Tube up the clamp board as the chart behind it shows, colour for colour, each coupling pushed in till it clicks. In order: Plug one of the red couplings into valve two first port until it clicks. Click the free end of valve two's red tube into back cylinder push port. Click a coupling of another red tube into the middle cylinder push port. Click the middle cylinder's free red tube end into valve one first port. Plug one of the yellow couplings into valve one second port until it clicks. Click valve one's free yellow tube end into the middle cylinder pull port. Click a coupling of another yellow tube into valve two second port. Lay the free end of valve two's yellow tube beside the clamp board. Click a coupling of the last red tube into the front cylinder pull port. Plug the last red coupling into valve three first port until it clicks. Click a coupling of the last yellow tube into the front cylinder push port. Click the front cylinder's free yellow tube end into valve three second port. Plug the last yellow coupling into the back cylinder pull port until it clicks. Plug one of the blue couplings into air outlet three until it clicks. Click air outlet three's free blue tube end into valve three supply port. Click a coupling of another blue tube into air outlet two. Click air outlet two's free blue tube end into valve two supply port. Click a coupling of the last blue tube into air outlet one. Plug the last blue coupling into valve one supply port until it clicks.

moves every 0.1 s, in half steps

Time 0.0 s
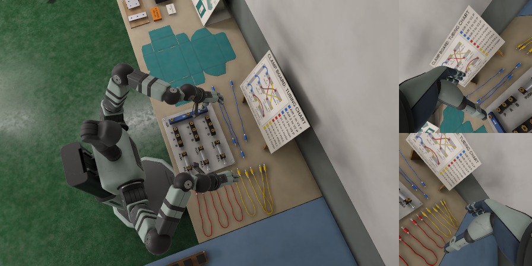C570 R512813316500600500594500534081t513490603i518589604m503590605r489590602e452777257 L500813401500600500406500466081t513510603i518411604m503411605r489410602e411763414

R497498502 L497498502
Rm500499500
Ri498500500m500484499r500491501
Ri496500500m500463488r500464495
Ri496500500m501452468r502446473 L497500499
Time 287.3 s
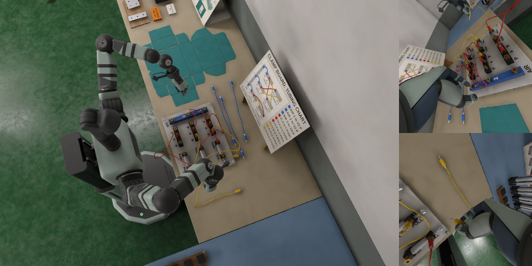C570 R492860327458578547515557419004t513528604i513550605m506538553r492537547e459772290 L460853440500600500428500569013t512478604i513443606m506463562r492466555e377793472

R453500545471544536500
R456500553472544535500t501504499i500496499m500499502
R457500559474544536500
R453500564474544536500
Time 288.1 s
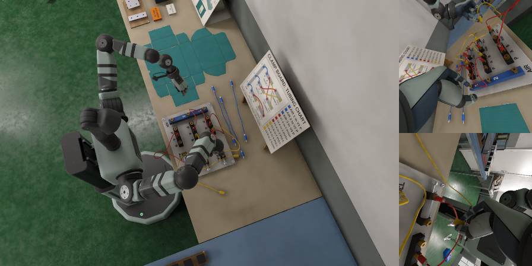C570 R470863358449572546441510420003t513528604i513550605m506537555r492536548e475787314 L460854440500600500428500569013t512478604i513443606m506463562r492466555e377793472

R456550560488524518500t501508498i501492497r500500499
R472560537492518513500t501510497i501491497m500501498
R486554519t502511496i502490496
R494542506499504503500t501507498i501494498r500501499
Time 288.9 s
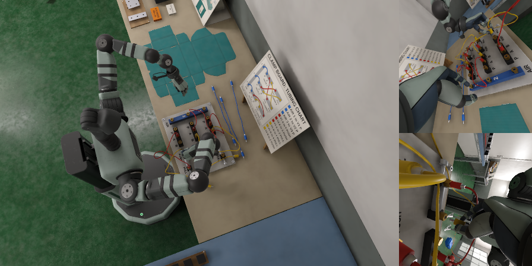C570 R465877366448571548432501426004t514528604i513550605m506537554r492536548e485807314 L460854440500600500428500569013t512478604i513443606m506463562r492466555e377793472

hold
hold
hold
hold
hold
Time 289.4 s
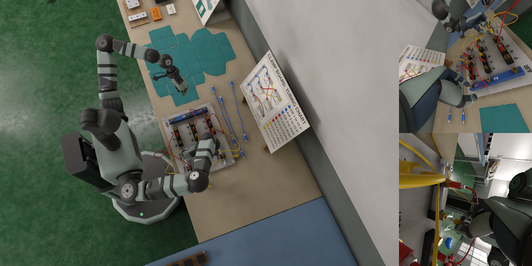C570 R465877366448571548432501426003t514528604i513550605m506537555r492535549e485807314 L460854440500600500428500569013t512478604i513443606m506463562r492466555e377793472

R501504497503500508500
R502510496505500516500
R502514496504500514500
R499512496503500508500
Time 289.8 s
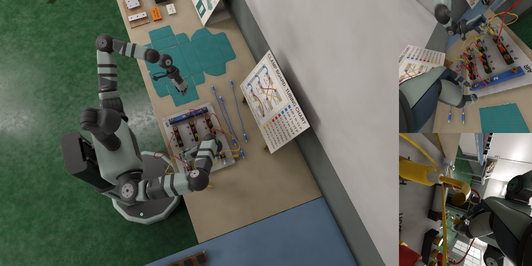C570 R465879366443565550432497426003t514528604i513550605m506537555r492535549e485808316 L460854440500600500428500569013t512478604i513443606m506463562r492466555e377793472

R498510497
R496508498
R496508498
R499506498
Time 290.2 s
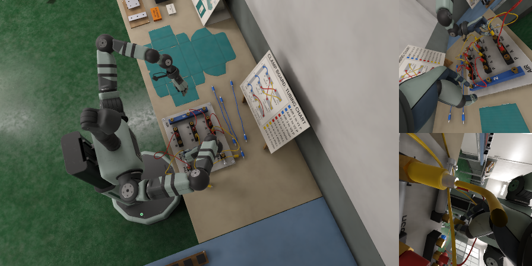C570 R465881366442564550433497426003t514528604i513550605m506537555r492535549e485810316 L460854440500600500428500569013t512478604i513443606m506463562r492466555e377793472

hold
hold
hold
R497504499500490500500
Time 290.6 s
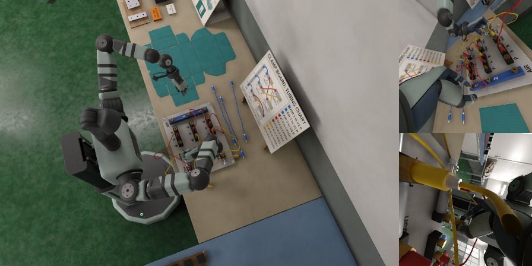C570 R465881366442564550432497426003t514528604i513550605m506537555r492535549e485810316 L460854440500600500428500569013t512478604i513443606m506463562r492466555e377793472

R497506499500480500500t500508497i501491497
R499506503500478500500t501510496i502489496m500501499r500500499
R501508502500478500500t502513496i502486495
R503510501500478500500t503514495i503484494r500501498
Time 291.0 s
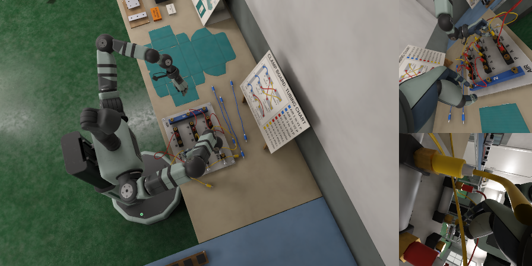C570 R465882366435564541445496417002t513529603i513550605m506538554r492535548e481805330 L460854440500600500428500569013t512478604i513443606m506463562r492466555e377793472

R503510501500478500500t503516494i503482493m500500499
R500508500500486500500t504518493i504480492
Rt504520492i504478490
Rt505520492
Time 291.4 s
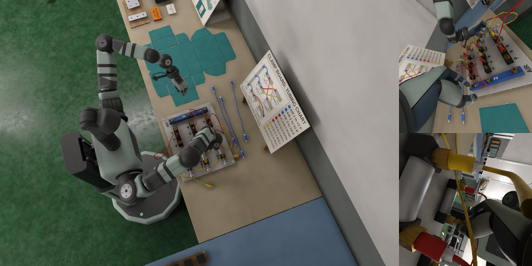C570 R466883366431564534453496412001t512530603i513550605m506538553r492536547e476804339 L460854440500600500428500569013t512478604i513443606m506463562r492466555e377793472

hold
hold
R498502497t502510497i501489496
R498500497502500499500t500499500i499500500
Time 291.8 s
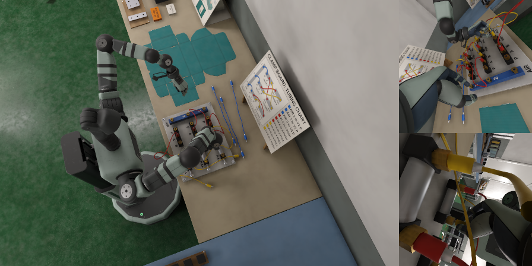C570 R466883366431564534453496412002t512529604i513550605m506538553r492536547e476804338 L460854440500600500428500569013t512478604i513443606m506463562r492466555e377793472

R495492496510500489500i500501500
R494482494521500477500
R493470493535500463500t500500499i500501500e525470374
R492464491545500452500t500499500
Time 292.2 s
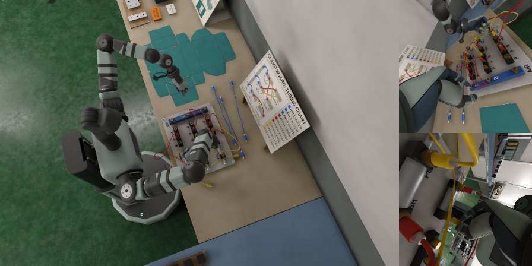C570 R465879366445569546456523413004t512528603i513552605m506538553r492536547e481800322 L460854440500600500428500569013t512478604i513443606m506463562r492466555e377793472

R494464494549500447500t500495500i500505500
R496474498544500450500t500494501m500499504r500499504
R497484499534500464500i499504500m500499503r500498505
R500492500522500479500i499502500m499500505r500498506
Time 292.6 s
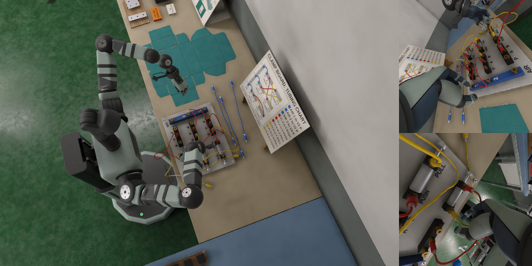C570 R465874366467567566469559425011t512523604i513556605m506537556r492535551e480796297 L460853440500600500428500569013t512478604i513443606m506463562r492466555e377793472

R500498500510500489500m499500505r500499504
Rt501499500m500500503r500499504
R499500498500500500500m500500502
Rm500500502
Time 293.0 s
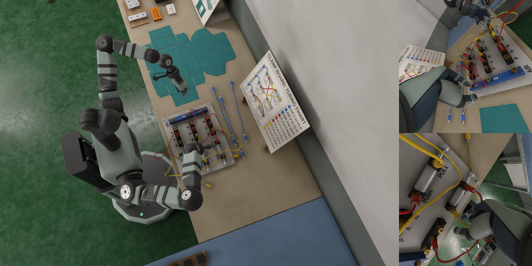C570 R466874366469566568471562427012t513522604i513557605m505537560r492533555e479795294 L460854440500600500428500569013t512478604i513443606m506463562r492466555e377793472

hold
Rm500500502
R499500496
R498502494m500500501
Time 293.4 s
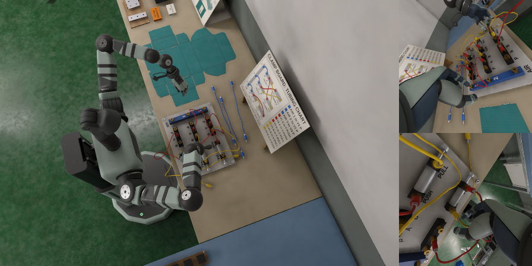C570 R466874366469566568471561427012t513522604i513557605m505536562r492533555e479796294 L460854440500600500428500569013t512478604i513443606m506463562r492466555e377793472

hold
hold
hold
R497500507
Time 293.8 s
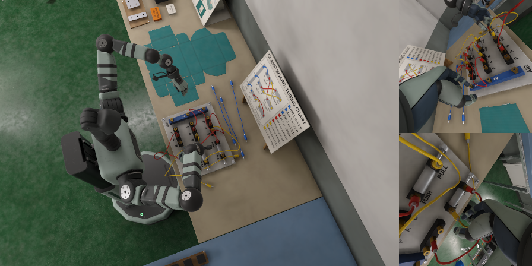C570 R466874366469566568471561427012t513522604i513557605m505536562r492533555e479796294 L460854440500600500428500569013t512478604i513443606m506463562r492466555e377793472

R496502512
R497506509
R497508502
R497510495
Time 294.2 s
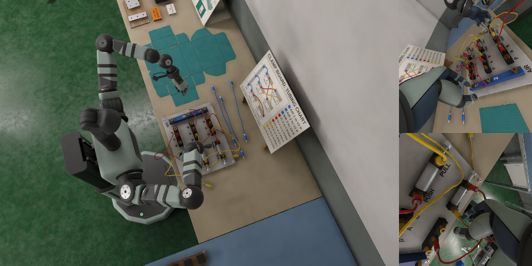C570 R465876368469566568471561427012t513522604i513556605m505536562r492533555e480796296 L460854440500600500428500569013t512478604i513443606m506463562r492466555e377793472

R497512492
R497514492
R498514494i500506501
R499514496i499509502
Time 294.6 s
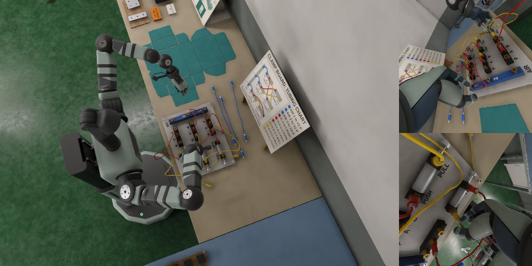C570 R465877366469566568471561427008t513522604i514548603m505536562r492533555e480797295 L460853440500600500428500569013t512478604i513443606m506463562r492466555e377793472

R499516498i499512503
R499516498i499515504
R500516500i498518505
R498516501i498521505
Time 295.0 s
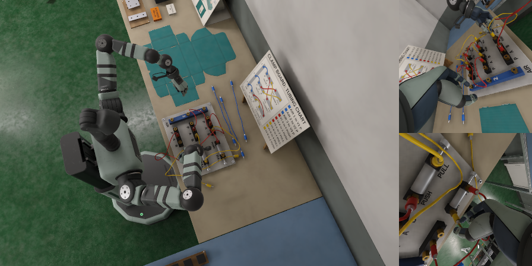C570 R465878366469566568471562427006t513522604i514545602m505536562r492533555e480798295 L460853440500600500428500569013t512478604i513443606m506463562r492466555e377793472

R499518503i498525505
R499520503i498528505
R499522503i497531505m500501501
R499522503i497534504
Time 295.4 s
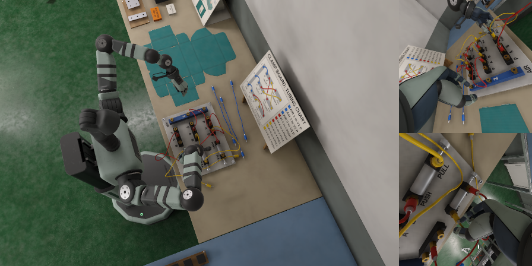C570 R465879366469566568471562427008t513522604i514547603m505537563r492533555e480798295 L460853440500600500428500569013t512478604i513443606m506463562r492466555e377793472

R499520506i498534503
Ri498535502
Ri498537502
Ri498538501
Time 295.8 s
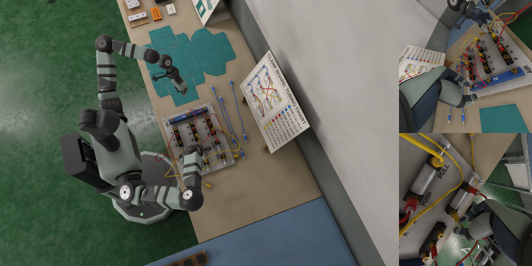C570 R465879366469566568471562427008t513522604i514547603m505537563r492533555e480798295 L460853440500600500428500569013t512478604i513443606m506463562r492466555e377793472

Ri498539501
Ri498541500m499499499
Ri499542500
R504510499
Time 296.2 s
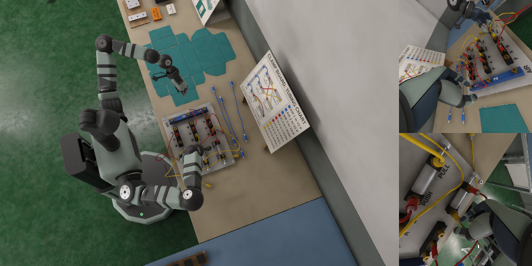C570 R465878366469566568471562427009t513522604i513550604m505537562r492533555e480798295 L460853440500600500428500569013t512478604i513443606m506463562r492466555e377793472

R516488492
R529468479503498498500
R537452473513488494500i500501499m501500500
R535452470516480492500i500476501
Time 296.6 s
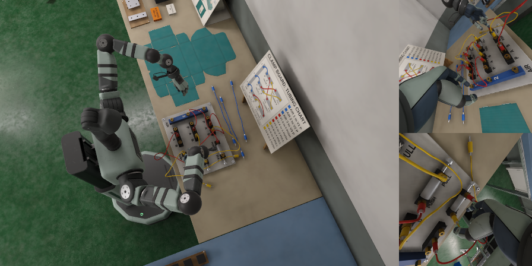C570 R472871362466563570477566429025t513522604i512582605m505536562r492533555e477794290 L461854440500600500428500569013t512478604i513443606m506463562r492466555e377793472

R526462474518478491500i500472501
R517474482514482493500i501481500
R507488493508492497500
hold
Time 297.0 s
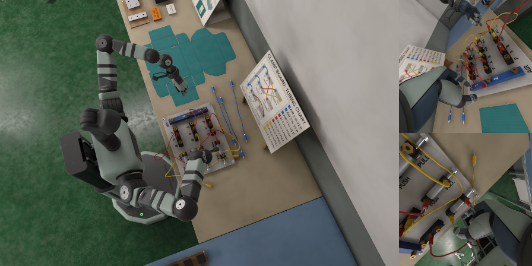C570 R475866359461559571486573433013t513522604i513559606m506536562r492533555e474792285 L460853440500600500428500569013t512478604i513443606m506463562r492466555e377793472

R499500498
hold
B499502500
B492509500
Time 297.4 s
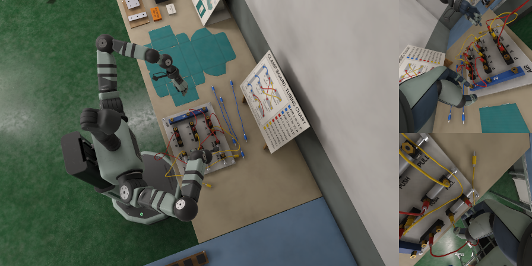C570 R475866359461558571486573433013t513522604i513557606m506536562r492533555e474792285 L460853440499600500428500569013t512478604i513443606m506463562r492466555e377793473

B482521500
B473531499
B469536499
B471534500
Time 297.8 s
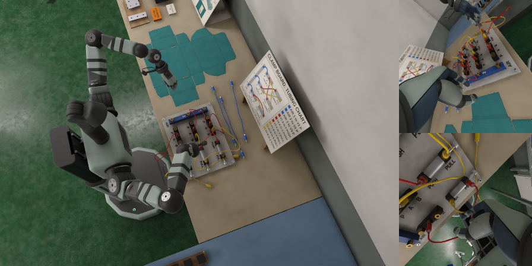C570 R461866367462559571486573433013t513522604i513557606m506536562r492533555e460792292 L446853448500600500428500569013t512478604i513443606m506463562r492466555e363793480

B478526500
B489513500
hold
hold
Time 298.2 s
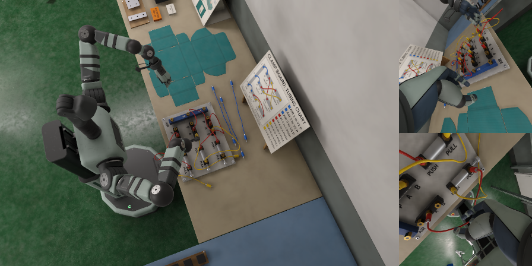C570 R454866372462559571486573433013t513522604i513557606m506536562r492533555e452792297 L439854453500600500428500569013t512478604i513443606m506463562r492466555e356792485

R502500496502500499500
hold
hold
hold
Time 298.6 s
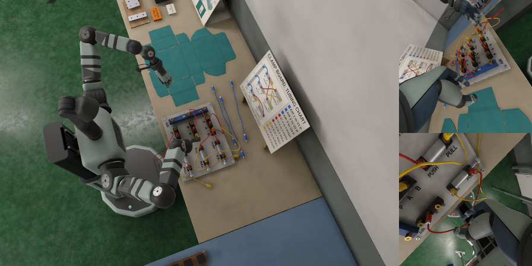C570 R453866372462559572487573433013t513522604i513557606m506536562r492533555e453792297 L438853453500600500428500569013t512478604i513443606m506463562r492466555e355793485

hold
hold
hold
R512492482513484491500
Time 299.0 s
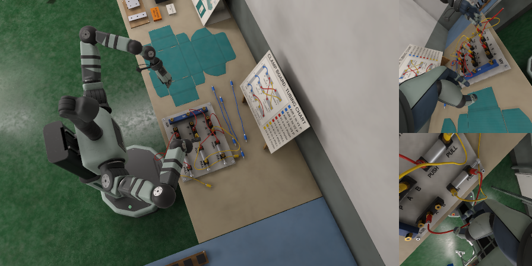C570 R454866371461558572488574434013t513522604i513557606m506536562r492533555e453792297 L439854453500600500428500569013t512478604i513443606m506463562r492466555e355793485

R527486468527468483500
R533490462532458476500
R535494463535454473500
R533496466534452471500
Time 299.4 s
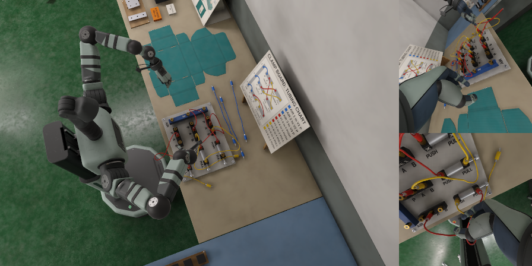C570 R461864363448549570521587455013t513522604i513557606m506536562r492533555e448793287 L439853452500600500428500569013t512478604i513443606m506463562r492466555e355793485

R526498471531454468500
R526498474531454463500
R522498476530454461500
R521496477527454461500
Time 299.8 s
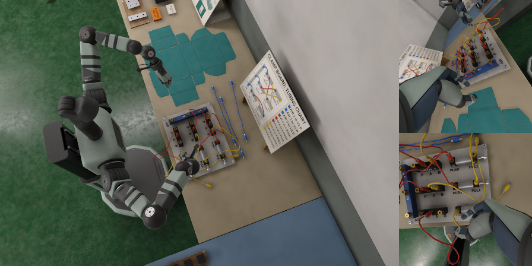C570 R467864357438550561555583488013t513522604i513557606m506536562r492533555e444796278 L439854452500600500428500569013t512478604i513443606m506463562r492466555e355793485

R521498477525454458500
R519496478521456455500
R517496479517458453500
R517496479515460450500
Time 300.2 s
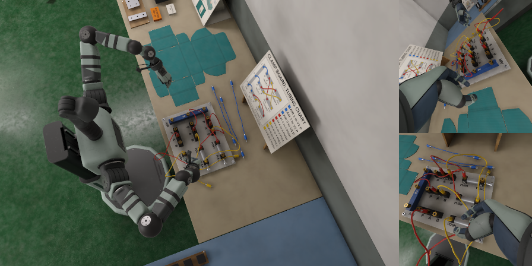C570 R471864352439563549578559521013t513522604i513557606m506536562r492533555e440800271 L439854452500600500428500569013t512478604i513443606m506463562r492466555e355793485

R516496480512460449500
R513496480509460449500
R515496479506462446500
R515498479502464444500e479532471
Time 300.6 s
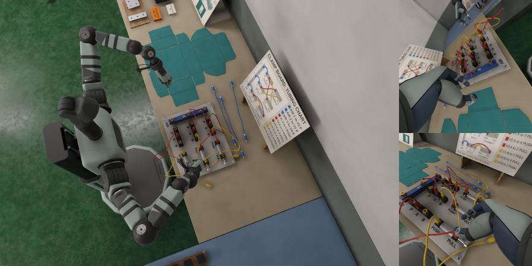C570 R476864347456582537584524548013t513522604i513557606m506536562r492533555e435805264 L439854452500600500428500569013t512478604i513443606m506463562r492466555e355793485

R513498480498466442500e480536473
R513500480493468442500
R514500477489470443500
R514504477484472443500
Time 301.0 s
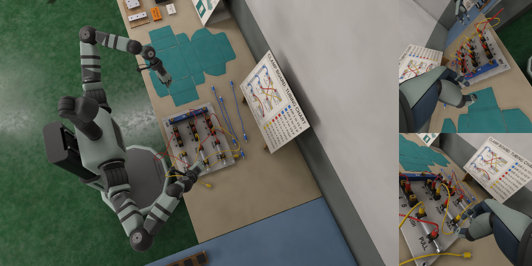C570 R480865342487596524574493567013t513522604i513557606m506536562r492533555e430813258 L439853452500600500428500569013t512478604i513443606m506463562r492466555e355793485

R515508479482474443500e485548481
R515512476476476442500e486546485
R514518474471480445500
R516524477467482445500
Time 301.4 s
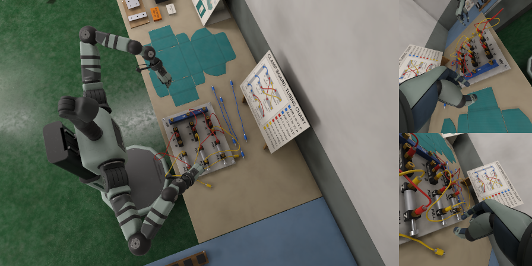C570 R485868337526596506555480581013t513522604i513557606m506536562r492533555e426822254 L439854452500600500428500569013t512478604i513443606m506463562r492466555e356793485

R518534476462482449500
R520546475458484454500
R521556474457488456500
R521566474460490461500
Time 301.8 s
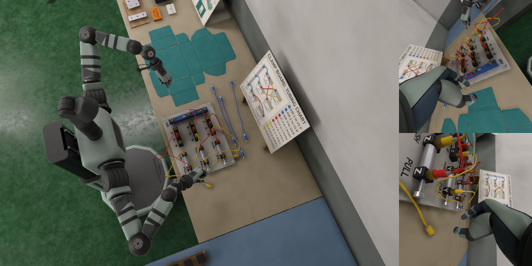C570 R490877331555582485541489591013t513522604i513557606m506536562r492533555e426826254 L439853452500600500428500569013t512478604i513443606m506463562r492466555e356793485

R521566474467492471500
R514558481477496484500
R505542490
R499522496
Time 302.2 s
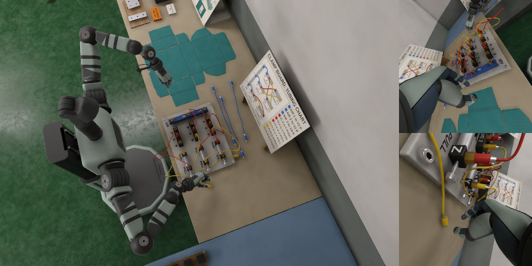C570 R494890326566571474537500593013t513522604i513557606m506536562r492533555e427827255 L439854452500600500428500569013t512478604i513443606m506463562r492466555e356793485

hold
hold
hold
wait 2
R499498503
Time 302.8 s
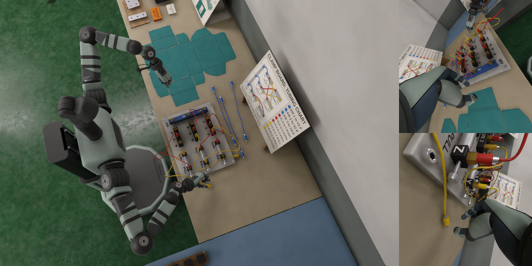C570 R494890326566571474537500593013t513522604i513557606m506536562r492533555e427827254 L439853452500600500428500569013t512478604i513443606m506463562r492466555e356793485

R498496504
hold
R498498501
hold
